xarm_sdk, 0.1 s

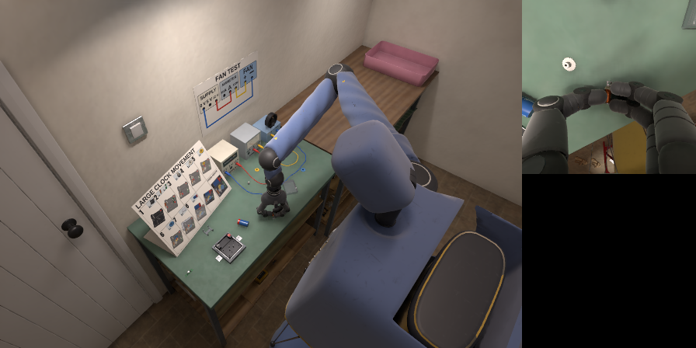R 514 -196 7, 0 -1 -100, -59 -81 0, 3, tips 0 -14 158, 15 11 160, -15 11 160. Base. Camera 2 434 1233, 44 -48 -76, -74 -68 -1
arm.set_servo_cartesian([514.2, -195.7, 6.8, 179.7, -0.5, -36.1])
arm.set_gripper_position(17)
arm.move_thumb(0.0, -14.2, 158.5)
arm.move_index(15.2, 11.1, 160.1)
arm.move_middle(-15.2, 11.4, 159.6)
base.move(0.0, 0.0, 0.0)

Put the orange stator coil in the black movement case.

arm.set_servo_cartesian([514.5, -195.9, 11.5, 179.7, -0.5, -36.1])
arm.set_gripper_position(1)
arm.move_thumb(0.0, -12.1, 156.9)
arm.move_index(15.2, 10.0, 159.0)
arm.move_middle(-15.2, 9.9, 158.9)
